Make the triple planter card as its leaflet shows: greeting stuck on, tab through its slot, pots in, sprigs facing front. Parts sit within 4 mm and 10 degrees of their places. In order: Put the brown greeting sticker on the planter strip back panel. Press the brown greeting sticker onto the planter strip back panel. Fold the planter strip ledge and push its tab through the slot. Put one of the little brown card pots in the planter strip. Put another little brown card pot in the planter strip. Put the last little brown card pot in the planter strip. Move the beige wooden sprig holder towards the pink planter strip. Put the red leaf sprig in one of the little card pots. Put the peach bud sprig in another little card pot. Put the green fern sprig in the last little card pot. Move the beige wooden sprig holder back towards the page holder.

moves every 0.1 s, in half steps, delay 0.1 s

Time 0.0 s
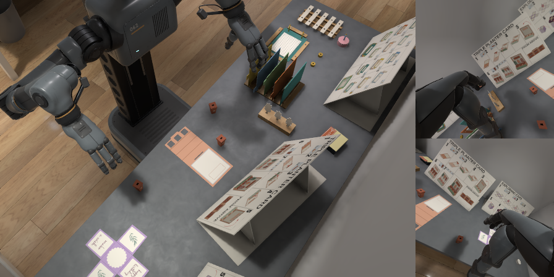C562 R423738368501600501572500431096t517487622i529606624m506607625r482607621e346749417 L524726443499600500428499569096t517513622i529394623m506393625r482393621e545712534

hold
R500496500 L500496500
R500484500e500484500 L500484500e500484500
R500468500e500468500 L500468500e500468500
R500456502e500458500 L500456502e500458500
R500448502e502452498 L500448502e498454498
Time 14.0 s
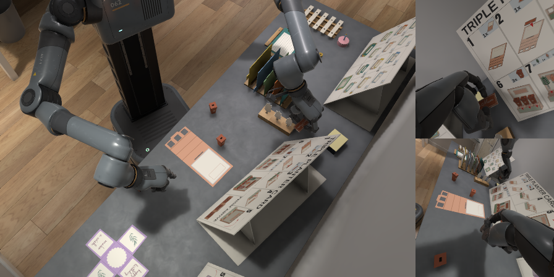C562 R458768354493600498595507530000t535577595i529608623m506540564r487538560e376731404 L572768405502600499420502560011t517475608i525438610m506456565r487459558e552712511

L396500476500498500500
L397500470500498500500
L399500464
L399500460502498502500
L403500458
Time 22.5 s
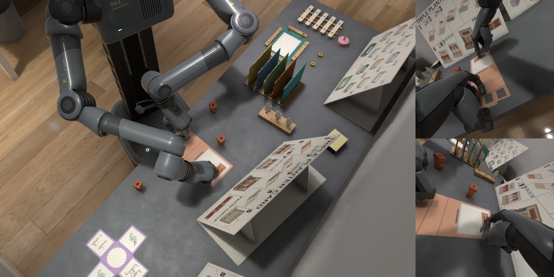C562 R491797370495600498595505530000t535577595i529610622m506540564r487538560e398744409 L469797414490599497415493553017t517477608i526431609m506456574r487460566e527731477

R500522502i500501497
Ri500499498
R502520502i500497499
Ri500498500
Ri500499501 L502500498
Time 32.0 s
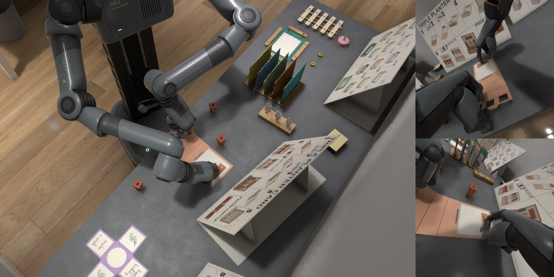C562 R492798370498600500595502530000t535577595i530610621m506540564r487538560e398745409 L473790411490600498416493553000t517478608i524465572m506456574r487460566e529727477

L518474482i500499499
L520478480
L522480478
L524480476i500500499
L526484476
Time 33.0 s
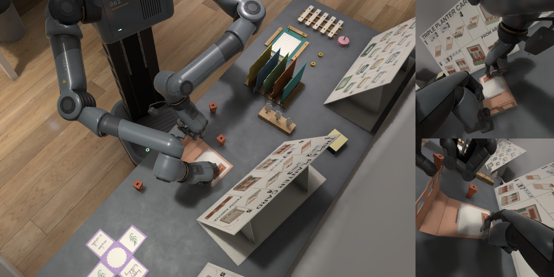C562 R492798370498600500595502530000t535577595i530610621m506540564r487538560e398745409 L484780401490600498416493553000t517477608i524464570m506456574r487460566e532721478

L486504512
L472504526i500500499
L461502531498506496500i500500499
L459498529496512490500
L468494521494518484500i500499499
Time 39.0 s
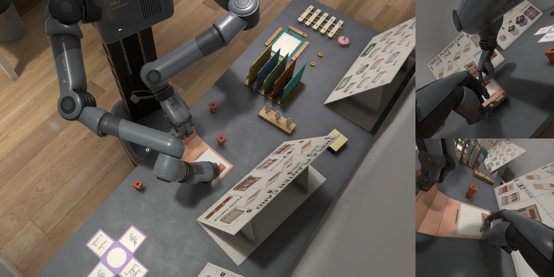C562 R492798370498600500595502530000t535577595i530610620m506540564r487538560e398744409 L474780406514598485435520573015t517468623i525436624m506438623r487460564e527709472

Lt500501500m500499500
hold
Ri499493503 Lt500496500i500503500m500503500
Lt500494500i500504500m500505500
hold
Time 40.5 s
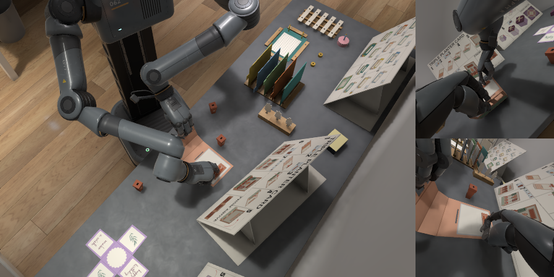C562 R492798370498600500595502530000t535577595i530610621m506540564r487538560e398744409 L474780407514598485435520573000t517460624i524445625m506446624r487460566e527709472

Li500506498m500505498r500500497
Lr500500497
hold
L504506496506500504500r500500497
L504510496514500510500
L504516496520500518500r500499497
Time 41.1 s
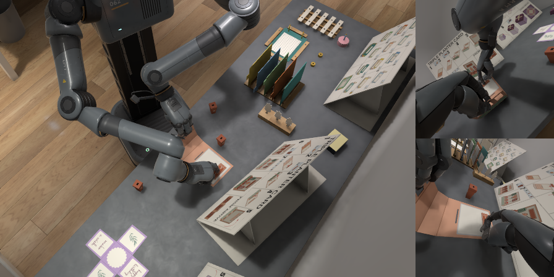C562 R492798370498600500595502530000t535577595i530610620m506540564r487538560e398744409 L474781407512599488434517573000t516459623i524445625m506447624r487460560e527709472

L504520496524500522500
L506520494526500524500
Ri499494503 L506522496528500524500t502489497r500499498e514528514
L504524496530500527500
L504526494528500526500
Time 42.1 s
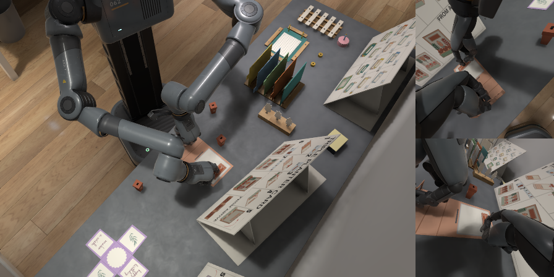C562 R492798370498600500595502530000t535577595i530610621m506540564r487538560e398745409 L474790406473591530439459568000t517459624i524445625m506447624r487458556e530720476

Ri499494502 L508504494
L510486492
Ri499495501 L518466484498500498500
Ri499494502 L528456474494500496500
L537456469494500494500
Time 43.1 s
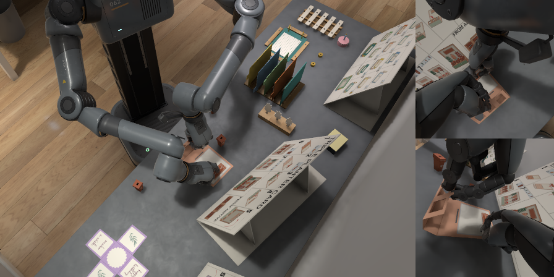C562 R492798370498600500595502530000t535577595i530611620m506540564r487538560e398745409 L484779397475592529438462569000t517459624i524445625m506446625r487458556e530715476

Ri499492503 L476510524490500492500
L469516529484500488500
L467518529482500484500
L474516524486500486500
L482514516490500490500
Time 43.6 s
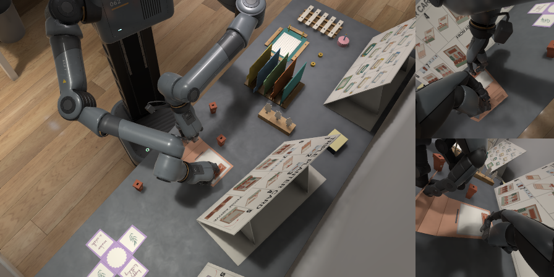C562 R492798370498600500595502530000t535577595i530610620m506540564r487538560e398745409 L477782404485598516435478573000t517459624i524445625m506446625r487458556e531713477

L492510508
hold
hold
L502502496t500493497i500504498m500504498r500499500
Lt500498499i500501499m500501499r500499500
Lt500501500i500499500m500499500r500501500
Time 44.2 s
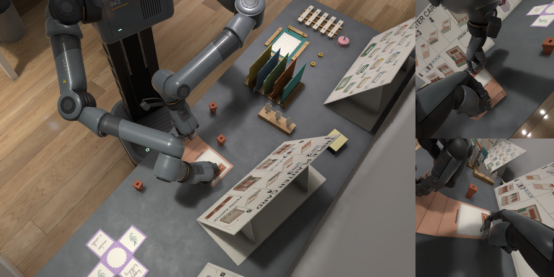C562 R492798370498600500595502530000t535577595i530610620m506540564r487538560e398745409 L475783406489598513434482573000t517459624i524445625m506447625r486458556e531713476

Lt500501500m500498500r500501500
Lt500502500i500498500m500498500
Lt500502500i500497500m500497500
Lt500506500i501494500m500495500r500500502
Lt500510500i501491500m500491500r500501505
Li501494500r500501507
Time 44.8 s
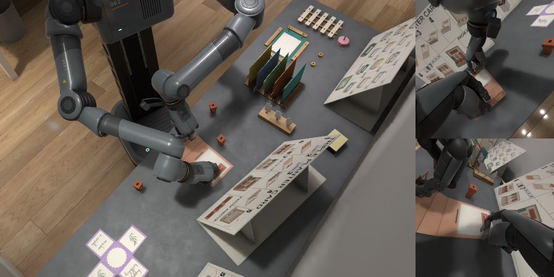C562 R492798370498600500595502530000t535577595i530610620m506540564r487538560e398745409 L475783406488598513434482573005t517463624i525441625m506443625r487458557e531713476

Lr500502506
Lr500501505
hold
Ri499493503
Lr500499501
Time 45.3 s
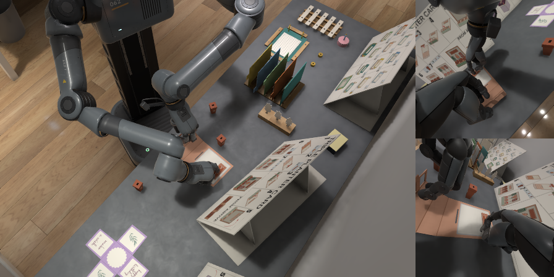C562 R492798370498600500595502530000t535577595i530610620m506540564r487538560e398745409 L475783406488598513434482573020t517472624i525435624m506435625r487460566e531713476

hold
Lr500500501
hold
L504500498
L506486500
R498522500 L508470500
R496506500i499494502 L518464494
R494488502 L530464487
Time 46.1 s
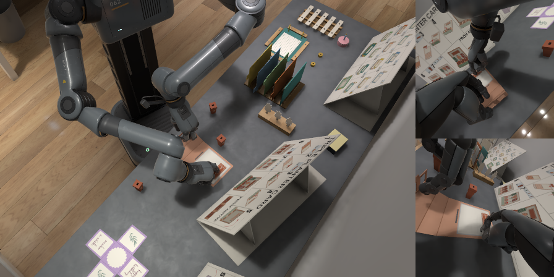C562 R492798370498600500595502530000t535577595i530610621m506540564r487538560e398745409 L475780406488598513434482573020t517472624i525435624m506435625r487460567e532711477

R480478506500494504500 L540470479
R462474513504488494500i500496501 L548472473
R442482519510484486500i500503499 L555478463502500502500
R428494525514480482500i501505498 L561486453504500502500
R427504529516478484500i501506498 L561500445506500504500
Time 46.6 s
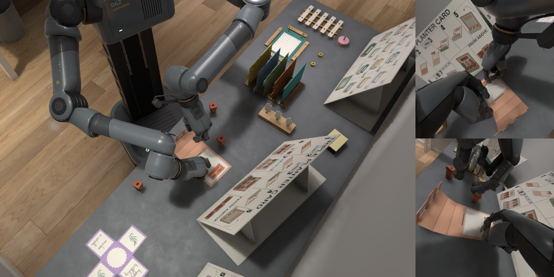C562 R485793373501600503593498537000t535577595i529604623m506540564r487538560e389745409 L487771400488598514434481573020t517472624i525435624m506435625r487460567e535707480

R433508531514480486500 L561508439506500506500
R447514539508488490500 L557510443506500508500
R459520545 L551512449506500506500
R471520536502498500500 L541514455504500504500
R484520520 L531518461504500502500
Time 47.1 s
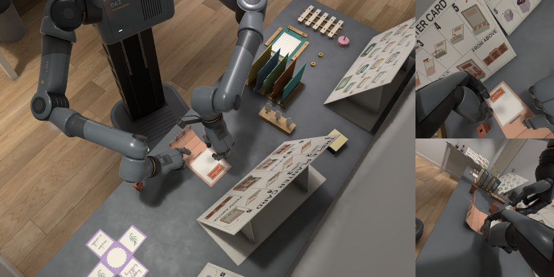C562 R469796383511599512586484548000t535577595i530610621m506540564r487538560e372751414 L502773385482596521436473572020t517472624i525435624m506435625r487460567e530710475

R492524510 L525524466
R494526506 L518526474500500500500
R494526506 L514526480
R496522506 L508524484
R496518504 L504516490
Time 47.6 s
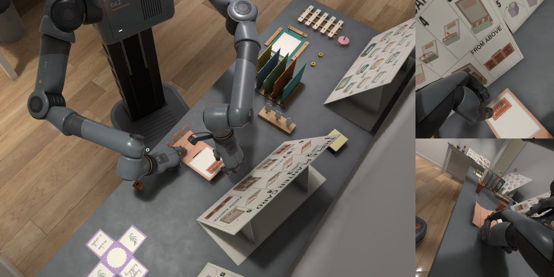C562 R466801386511599513586484548000t535577595i530611620m506540564r487538560e369753416 L509779376481595523436470571020t517472624i525435624m506435625r487460567e523714470

hold
R500512502
Ri499494502
Ri499493503
Ri499492503
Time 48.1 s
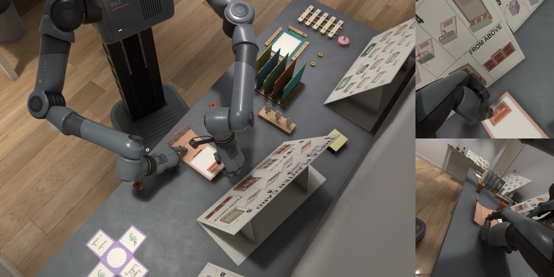C562 R465802387512598514586482548000t535577595i530615618m506540564r487538560e369754417 L509781375481596522436471571020t517472624i525435624m506435625r487460567e522715469

hold
Ri499491503
Ri499491503
Ri499491504
L498500500
Ri499491504
Ri499488504 L498500500
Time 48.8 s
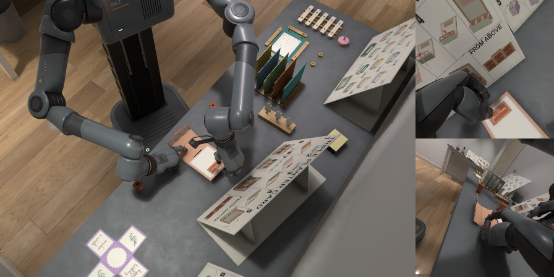C562 R466802387512598514586482548000t535577595i530614619m506540564r487538560e369754417 L509780375481596522436471571020t517472624i525435624m506435625r487460567e522715469

Ri499487504
Ri499486505
hold
Ri499487505 L500512498
Ri499486504 L498530498500502500500
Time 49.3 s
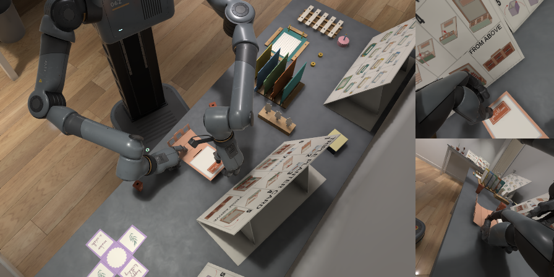C562 R466802387513598514586482548000t535577595i530612620m506540564r487538560e369754417 L509780375481596522436471571020t517472624i525435624m506435625r487460567e522715469

L496542500
L494544500500504502500
Ri499486504 L492532504
L488516510500500500500
Ri499486505 L486496512
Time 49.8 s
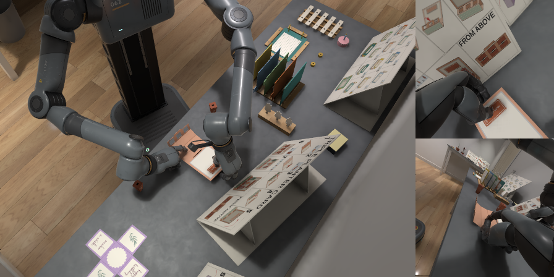C562 R466802387513598514586482548000t535577595i530611620m506540564r487538560e369754417 L508789376481595523438470573020t517472624i525435624m506435625r487460567e521719469

Ri498485505 L488480510498500498500
L488468510496500496500e520488512
L486462512496500496500
L482456516494500496500
L478450520494500494500
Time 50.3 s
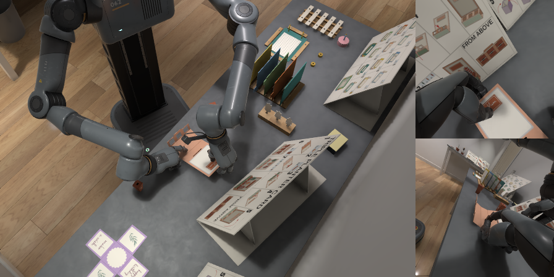C562 R466802387513598514586482548000t535577595i530611620m506540564r487538560e369754417 L504783379483597520437474573020t517472624i525435625m506435625r487460567e526716472

Ri498485504 L470450525494500494500
Ri498484504 L465452531494500494500
L461458535494500494500
L457464537494500494500
L455470539494500494500
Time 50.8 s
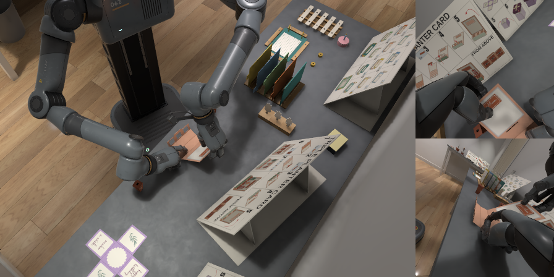C562 R466802387513598514586482548000t535577595i530610620m506540564r487538560e369754417 L496770387489599513436483575020t517472624i525435625m506435625r487460567e532708476

L455476539494500494500
L457484537494500494500
L463492531496500496500
L476496520498500498500
hold
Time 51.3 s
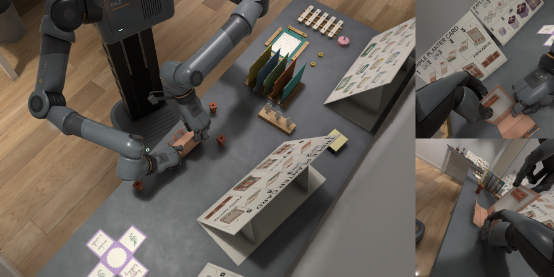C562 R466802387513598514586482548000t535577595i529610621m506540564r487538560e369754417 L485764398494600507435491575020t517472624i525435625m506435625r487460567e533703478

hold
L500502498
hold
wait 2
Ri499486504 L502500496t500494500i500505500m500505500
L502500494
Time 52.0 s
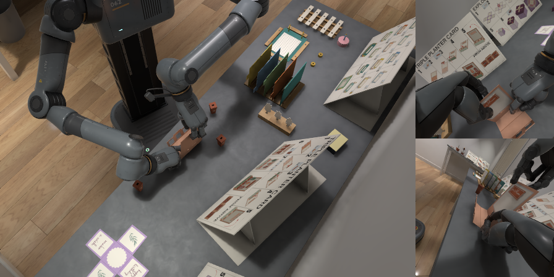C562 R466802387513598514586482548000t535577595i529610621m506540564r487538560e369754417 L483764399495600506435492576020t517472624i525435625m506435625r487460567e533703478

L502502494t500494500i500505500m500505500
L502502494t500494500i500505500m500505500
L504502494t500495500i500505500m500505500
Lt500495500i499505500m500505500
L504502496t500494500i499506500m500505500
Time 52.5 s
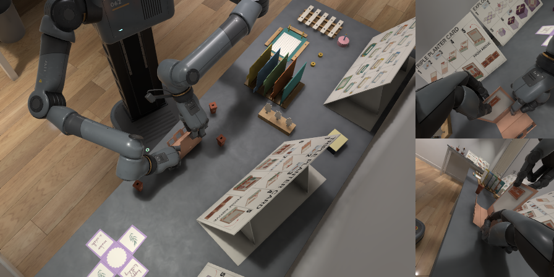C562 R466802387513598514586482548000t535577595i530610621m506540564r487538560e369754417 L484764398495600506435492575005t517463624i524442625m506443625r487460567e533703478

L504500494t500498500i500503500m500501500
Lt501495498i500502499m500501499r500500499
Lt501491496i500504497m500503497r500500497
L500502498t501489495i500505497m500504497
Lt501491497m500504498r500500497
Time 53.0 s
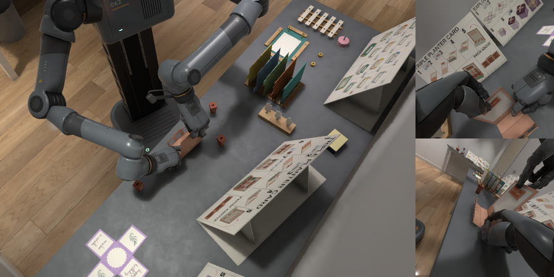C562 R466802387513598514586482548000t535577595i530610621m506540564r487538560e369754417 L485764398495600507435491575000t517460624i524444625m506446624r487460566e533703478

Li499507498r500500497
L500504498r500500497
R494514498 L500506498r500500497
R494502496e496490494 L500508498r500500497
R494490498e494486492
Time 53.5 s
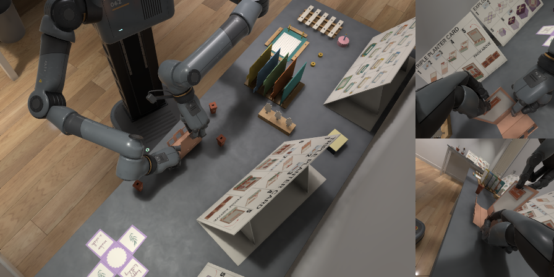C562 R466802387513598514586482548000t535577595i530610621m506540564r487538560e369754417 L485764398495600506435492575000t517459623i524445625m506446624r487460561e533703478

R492484504i499489504 Lt501491497r500499498
R492484512498502504500i499494502
R494488510i500499500 L500506502
Ri501510497 Lr500499498
R500500500i501513496
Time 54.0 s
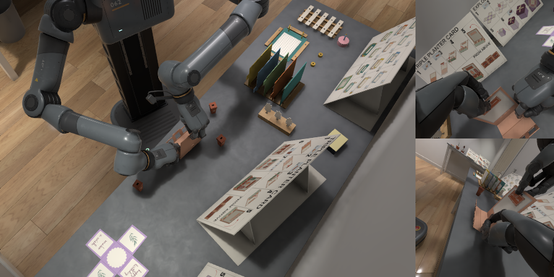C562 R464798389511599513587484548000t535577595i528596625m506540564r487538560e366752417 L485764397494600506435492576000t517459623i524445625m506446624r487459558e533703478

Ri501510497
Ri501505498
hold
R500498502
R492484510498502496500
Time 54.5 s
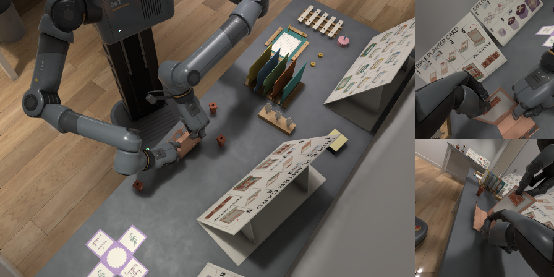C562 R464798389510599513587485548000t535577595i529609621m506540564r487538560e366752416 L485764397494600506435492576000t517459623i524445625m506446624r487458556e533703478

R482468518494502494500
R471456530492502490500
R463456537490504488500
R457474541488504488500
R457498543488502486500
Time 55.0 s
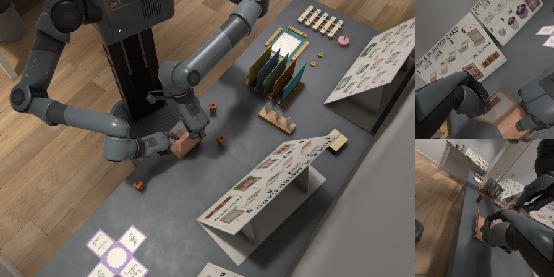C562 R459789395518598507586481546000t535577595i529610621m506540564r487538560e354750421 L485764397494600506435492576000t517459623i524445625m506446624r487458556e533703478

R465524533488502486500
R478542522488504486500
R494550506492502490500
R506550494496500496500
R516536486498500498500
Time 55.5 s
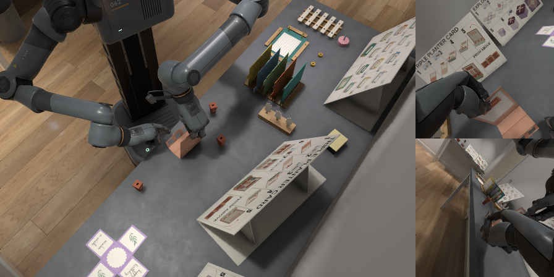C562 R451795402530595496585476546000t535577595i529610621m506540564r487538560e341751433 L484764397494600506435492576000t517459623i524445625m506446624r487458556e533703478

R520520482
R516504484
R512496486
R510490490
R508486492
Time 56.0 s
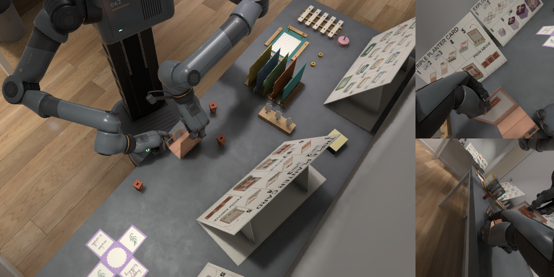C562 R455800398530595495585475547000t535577595i529610621m506540564r487538560e345754431 L485764397495600506435492575000t517459623i524445625m506446624r487458556e533703478

R508482492
R510484490
R512488488i500501500
R512490488
R512492488
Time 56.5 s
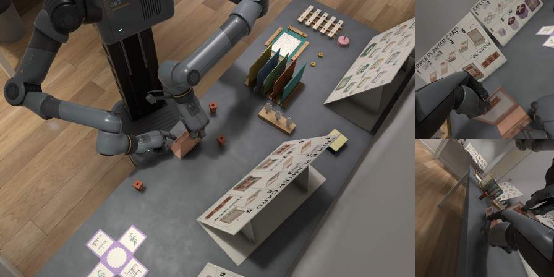C562 R458796395531595495585475547000t535577595i529610621m506540564r487538560e348754429 L484764397495600506435492576000t517459623i524445625m506446624r487458556e533703478

R514494486
R514496486
R514498486
R514500486
R512500488i500500499
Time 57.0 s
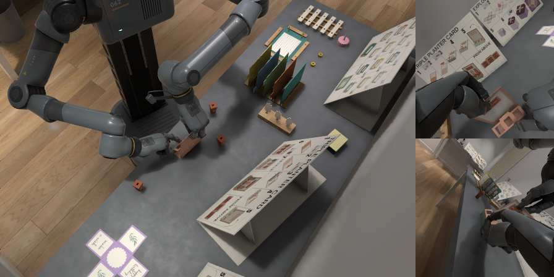C562 R461794392531595495585475547000t535577595i530611621m506540564r487538560e352754426 L485764397495600506435492576000t517459623i524445625m506446624r487458556e533703478

R508500492
hold
R496498504504500504500i500499500
R492496508508500508500 Lt501492497i499507497m500503499r500499500
R488492512512498512500i500498501
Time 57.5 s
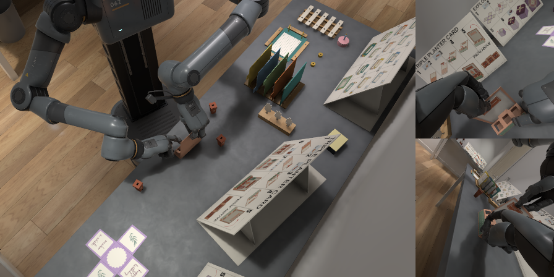C562 R463794391529595496585476547000t535577595i530611620m506540564r487538560e353754424 L485764397495600506435492576000t517459623i524445625m506446624r487458556e533703478

R484492514514496516500
R482490516514496518500i500500501
R482492516514496516500i500499501
R486492512512496512500i500500501
R490496508510498508500i500500499
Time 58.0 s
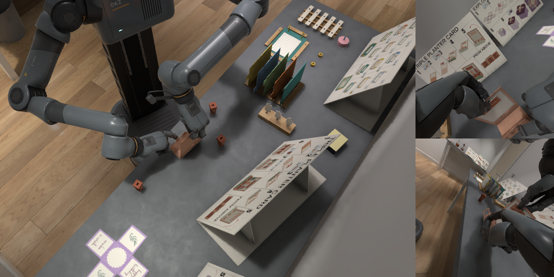C562 R458792395516598508587482547000t535577595i530610621m506540564r487538560e354750421 L485764397495600506435492575000t517459623i524445624m506446624r486457556e533703478

R496498504i500500499
R500498500502500502500
Ri500501500
hold
hold
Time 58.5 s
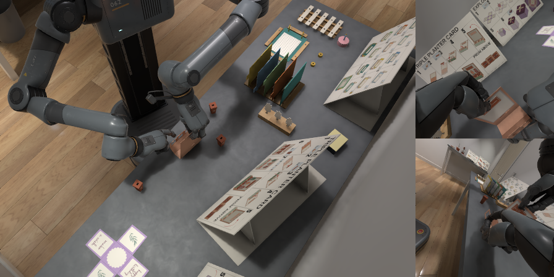C562 R456791397512598513587483547000t535577595i530610620m506540564r487538560e355750420 L485764397495600506435492575000t517459623i524445624m506446624r486457556e533703478

R508502492
R516504484
R518502482
R516500484
R514502486
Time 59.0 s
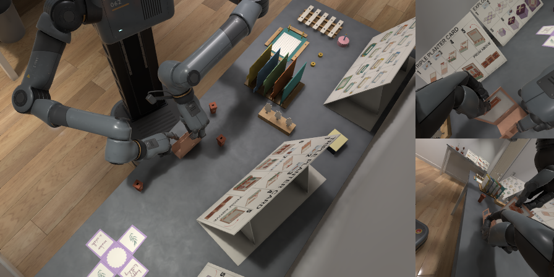C562 R459791394512598513587483547000t535577595i530610620m506540564r487538560e358750419 L485764397495600506435492575000t517459623i524445624m506446624r486457556e533703478

R514504488
R512504488
R510506488
R508506492
R506506494i500499501
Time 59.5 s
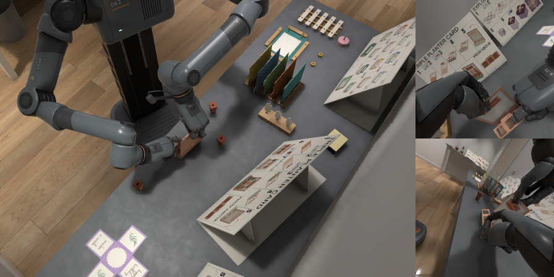C562 R463792391512598513587483547000t535577595i530611620m506540564r487538560e362751417 L485764397495600506435492575000t517459623i524445624m506446624r486457556e533703478

R506506494
hold
R502504498
Ri500499500
hold
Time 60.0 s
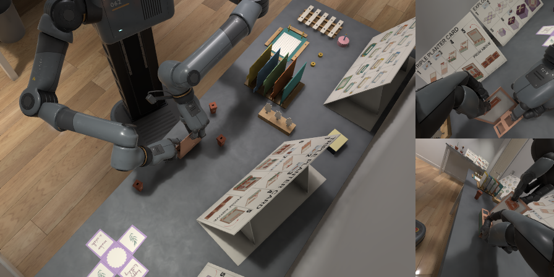C562 R464793390512598513587483547000t535577595i530611621m506540564r487538560e364751417 L485764397495600506435492576000t517459623i524445624m506446624r486457556e533703478

hold
hold
hold
R502500498
R504500496i500498500
R504502494
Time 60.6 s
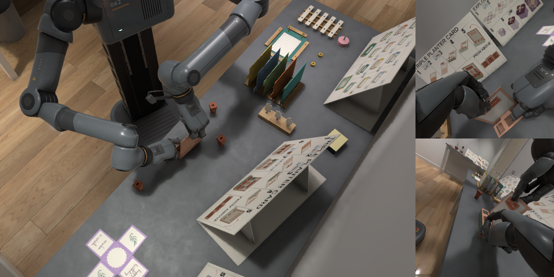C562 R464793390512598513587483547000t535577595i530610621m506540564r487538560e364751417 L485764397495600506435492575000t517459623i524445624m506446624r486457556e533703478

R504504494
R506504494
R506504494
R504504496
Ri500498501
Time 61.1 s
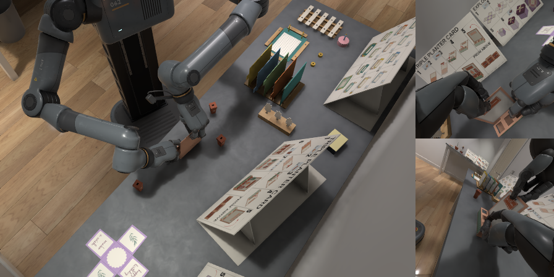C562 R465794388512598513587483547000t535577595i530610620m506540564r487538560e366751416 L485764397495600506435492575000t517459623i524445624m506446624r486457556e533703478

hold
hold
Ri500497501
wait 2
Ri500497502 L496506506496500496500
L490504512492500492500
Ri500498501 L488504514490500490500
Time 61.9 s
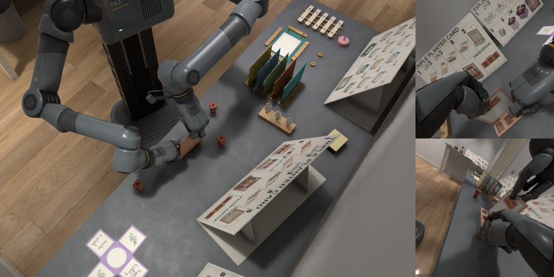C562 R465794388512598513587483547000t535577595i529609621m506540564r487538560e366751416 L484764398496600505435493576000t517459623i524445624m506446624r486457556e533703478

L488506512492500490500
L494506508496500494500
Ri500499501
hold
hold
